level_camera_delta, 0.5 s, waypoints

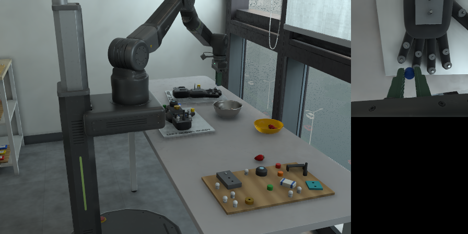R 227 547 1960, -1 100 -1, -21 1 98, 17. Base. Camera 637, 0 35 94, 100 0 0

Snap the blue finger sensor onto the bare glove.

R494514588501507499484 B500500500
